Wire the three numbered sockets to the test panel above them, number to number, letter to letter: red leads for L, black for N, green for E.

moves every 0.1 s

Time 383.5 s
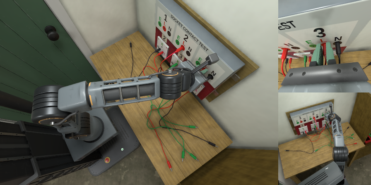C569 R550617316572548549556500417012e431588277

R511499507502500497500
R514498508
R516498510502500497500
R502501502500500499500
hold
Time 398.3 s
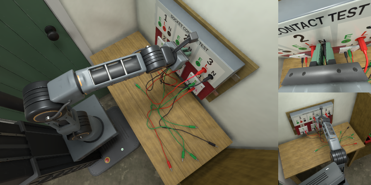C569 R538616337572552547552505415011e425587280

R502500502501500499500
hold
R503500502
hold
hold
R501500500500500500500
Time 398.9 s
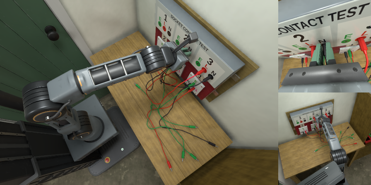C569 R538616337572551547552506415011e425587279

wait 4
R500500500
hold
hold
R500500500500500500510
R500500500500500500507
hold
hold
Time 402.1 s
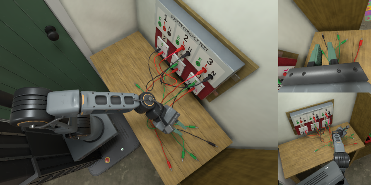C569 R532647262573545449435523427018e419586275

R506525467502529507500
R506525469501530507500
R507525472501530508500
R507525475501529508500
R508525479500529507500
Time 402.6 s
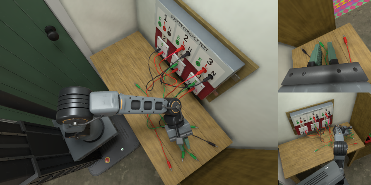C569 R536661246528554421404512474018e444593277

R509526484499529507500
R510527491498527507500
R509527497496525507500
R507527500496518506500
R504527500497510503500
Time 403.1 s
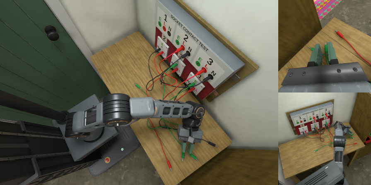C569 R541676243485551415401500517018e470613279

R501519499499505501500
R500508499
hold
hold
R500501499500500500503
R499506493
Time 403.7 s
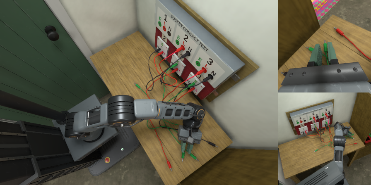C569 R541680243483550415402500520018e474617279

R498513486
R498519486
R499521491
R500518497
R500512500
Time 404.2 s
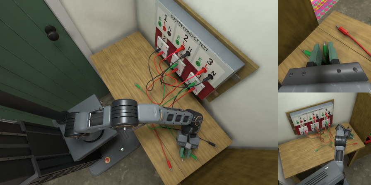C569 R540689237483550415402500520021e476620276

R500506501
R500503501500500500500
hold
hold
hold
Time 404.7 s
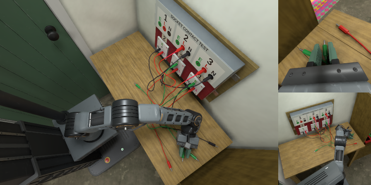C569 R540690237483550415402501520021e477621277

hold
R500503501501500500479
hold
hold
hold
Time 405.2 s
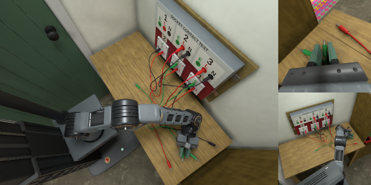C569 R540690238483550415402501520015e477621277

hold
hold
hold
hold
R499491500501499500500
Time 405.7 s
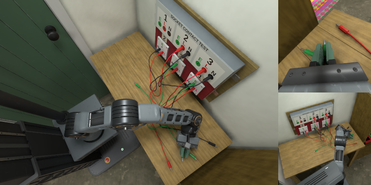C569 R540690238483550415402500520011e477621277

R496478499502497500500
R487464500505491499500
R478459503508483499500
R470455513509477498500
R466456524508475498500
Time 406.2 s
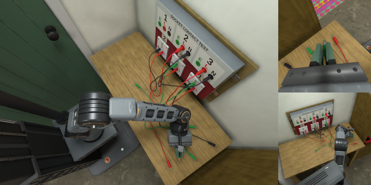C569 R529669241508560420400502491011e456600276

R465461535505474498500
R466466541503474498500
R468469546501475498500
R468471549500476498500
R470474552499476498500
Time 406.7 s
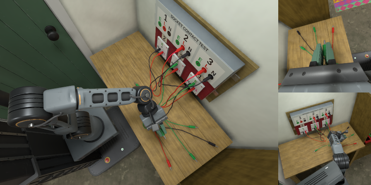C569 R510651265546561436416507446011e417586275

R471476554499475498500
R472478556499475498500
R473479558499475497500
R476480560498475497500
R478482561498475497500
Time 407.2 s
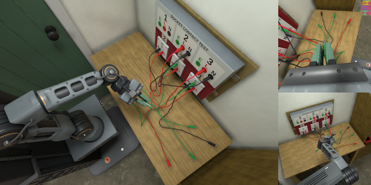C569 R494639296575555463451508413011e397588262

R482484565498473497500
R487488567498472498500
R495493570498472498500
R503498571498472498500
R513503570498471498500
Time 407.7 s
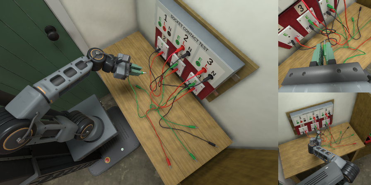C569 R490636333586551503501505400011e403587260

R522507567498471498500
R530512564499472498500
R534516559499474498500
R533517548499478498500
R530516538499482499500
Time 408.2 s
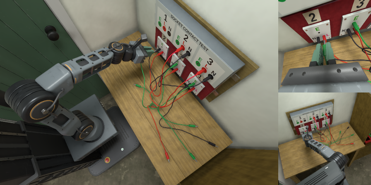C569 R505643363577549541547501411011e416586280

R522515524499489499500
R514513513500495499500
R507508506
hold
R501500500
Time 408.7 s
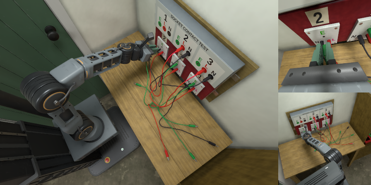C569 R509648369574549546553500415011e423588287

hold
hold
hold
hold
hold
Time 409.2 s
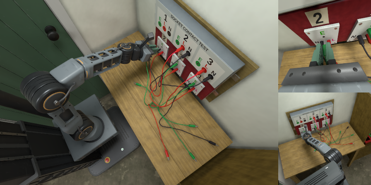C569 R510647369574549546553500415011e423588287

hold
hold
hold
hold
hold
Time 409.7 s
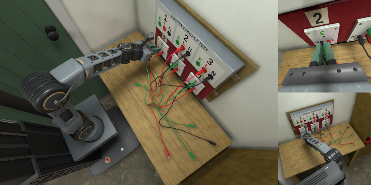C569 R510648369574549546553500415011e423588287

hold
R501500501
R503500502500499501500
R504500503
R505500503
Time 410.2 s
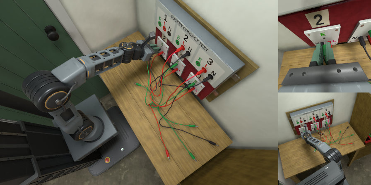C569 R511648370573549547554501416011e424588288

R505500503
R505499503
R505499503
R505500503
R505500503
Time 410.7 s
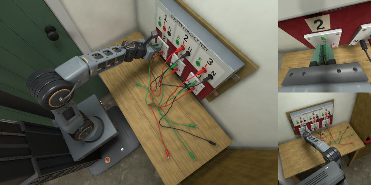C569 R513648371573550547554500416011e425589290

R505500503
R506500504
R507499504500500499500
R507499504
R508499505
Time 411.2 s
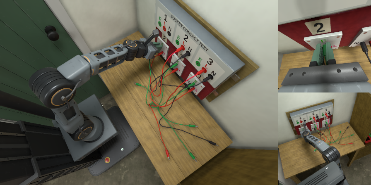C569 R515647372573550546554500416011e427589291

R509499506
R510499507501500498500
R511499507
R512498508
R514498509502500498500
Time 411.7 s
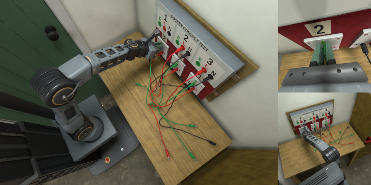C569 R516647373573550546554500416011e428590292

R502502501500500500500
R502500502
hold
hold
hold
hold
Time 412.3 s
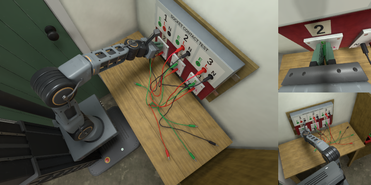C569 R516647373573550546554500416011e427589291

R501500500500500500500
hold
hold
hold
R500500500
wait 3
R500500500500500500510
R500500500500500500507
hold
hold
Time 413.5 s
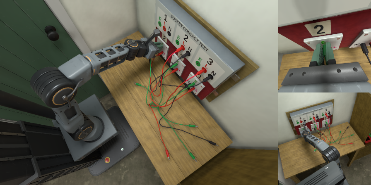C569 R516647373573550546554500416011e427589291

hold
hold
hold
hold
R494493495501501499500
R487487488501503499500
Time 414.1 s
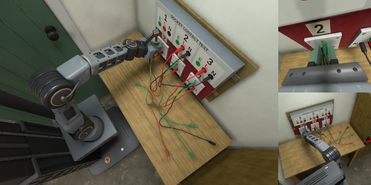C569 R514646371574549546553500415018e426589290

R480485474501508500500
R478488462500513501500
R477490449500518501500
R479494441500522501500
R481498436501524501500
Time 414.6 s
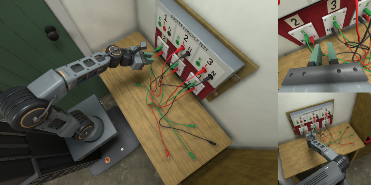C569 R503640346584549522525501403018e412586275

R485502435501525501500
R488504432500526500500
R491506432500526500500
R496510433500527501500
R501513433500527501500
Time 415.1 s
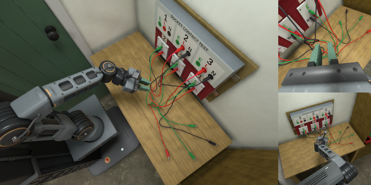C569 R499644309585550482478503403018e402587263

R506516434500527501500
R509518435499527501500
R512521437499527501500
R514522439500526500500
R516524440500526500500
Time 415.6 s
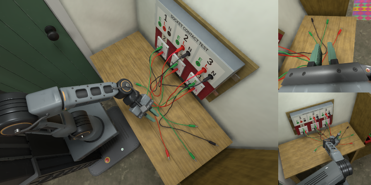C569 R506654275566551445435503424018e406586270

R517526442499526501500
R518528445499526501500
R519530448499525500500
R519532456498522500500
R517534465498518501500
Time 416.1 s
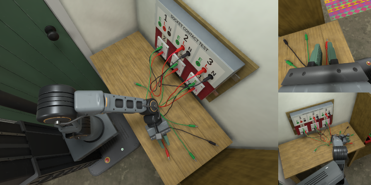C569 R517671248535551421408501460018e433589277

R512531477499511501500
R506525487499505500500
R502514494
R501505498500501500500
hold
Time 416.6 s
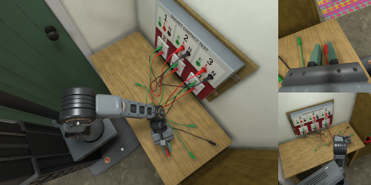C569 R519679243528550418405500468018e446594277

R500500501500500500500
R501501499500500500504
R503507494
R505513489
R504519491
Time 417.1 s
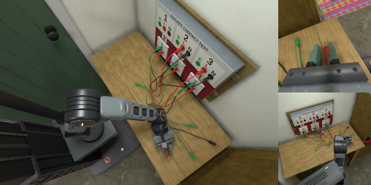C569 R521683240528550418405500468022e449595277

R502521495
R501518498
R500512499
R500506500
hold
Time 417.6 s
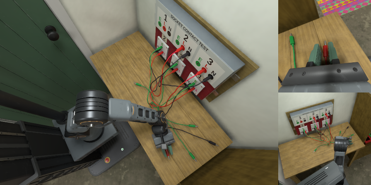C569 R521690240528550418405500468022e455599277

hold
R500502500
R500501501
R500500502
R500500503
R500501503
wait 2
R499501501500500500478
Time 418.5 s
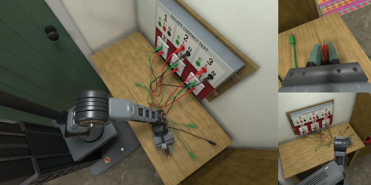C569 R521690240528550418405500468022e455599277

hold
hold
hold
R500501501
hold
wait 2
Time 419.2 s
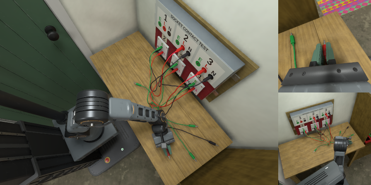C569 R521690240528549418405500468011e455599277

R499490502501499500500
R498478505501497500500
R494466514500493500500
R490460524500488500500
R486457533501483500500
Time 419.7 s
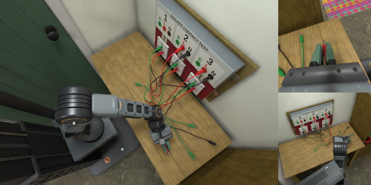C569 R518676247537550422409501458011e440591277

R485456539501481500500
R485457543500480500500
R485458547500479500500
R486460549500478499500
R487461551500478499500
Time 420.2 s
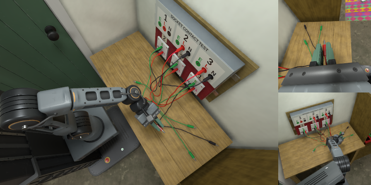C569 R509653271564550442432501426011e409586272

R488461552500478500500
R489462554500478500500
R490463555500477500500
R491464556500477500500
R492465557500477499500
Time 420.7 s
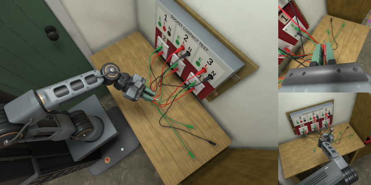C569 R502632300583549473468501405011e397588262

R494467559500477500500
R496469561500476500500
R500472564500475500500
R504477565500475500500
R509483566500476500500
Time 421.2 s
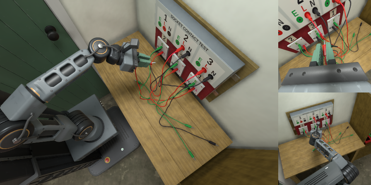C569 R499616333586549511512500401011e402587262

R514488566500476500500
R517492565501477500500
R518498556501480500500
R517503546501484499500
R515508531501489499500
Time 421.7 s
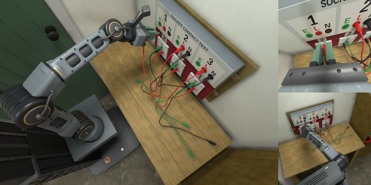C569 R506613364576549542548500412011e415586278

R512511517
R507508507500498500500
hold
hold
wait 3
R501500500
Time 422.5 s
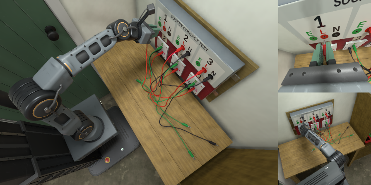C569 R509616369574549546553500415011e418586281

R503499501
R505499502
R506499502500500501500
R505499502
R505500502
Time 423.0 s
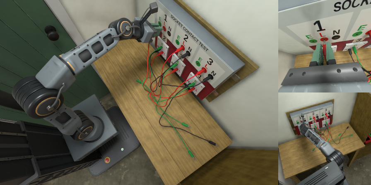C569 R512616370574549546553500415011e420587283

R505500503
R505500503
R505499503
R506499503
R507499504
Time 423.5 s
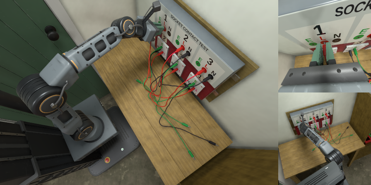C569 R514616372573550546553500415011e422587285

R506499504
R507499504501500498500
R508499505
R509498505
R509498505
